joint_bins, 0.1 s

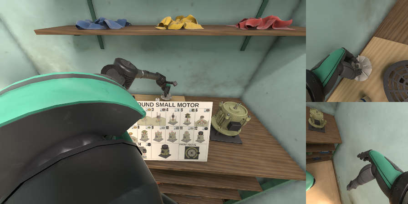R joints 112 105 -57 126 -72 100 -161, 259 -375 481, 0 0 -100, 99 14 0, 96, tips 15 -12 123, 21 106 124, 4 106 125, -13 107 122, -28 104 102. L joints 81 62 -115 47 101 -26 16, 538 624 59, 0 -1 -100, -89 -46 1, 7, tips 15 -32 125, 15 -63 126, 6 -44 64, -10 -41 57, -22 -41 52. Torso joints 411. Base. Head 57 39. Camera 51 72 581, 42 65 -63, 84 -55 -1

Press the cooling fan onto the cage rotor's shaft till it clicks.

128 128 128 128 128 128 128 255 128 128 128 128 128 128 128 128 128 128 128 128 128 128 128 140 132 124 145 107 121 151 0 128 128 128 128 128 128 128 128 128 128 128 128 128 128 128 128 128 128 128 128 128
